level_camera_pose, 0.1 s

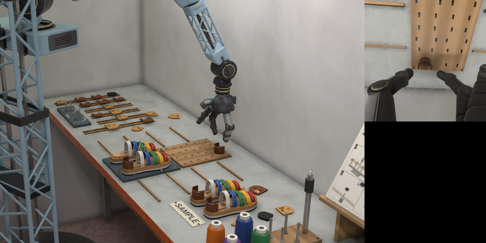R 165 926 2235, -1 100 0, -48 -1 88, 57, tips 0 -42 176, 30 125 157, 0 39 178, -30 124 157. Base. Camera 1020, 0 36 93, 100 -1 0
R541731809499600500452499588057t500500500i500500500m500500500r500500500 B500500500

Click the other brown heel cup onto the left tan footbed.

R542742809500600500452500588057i500499500
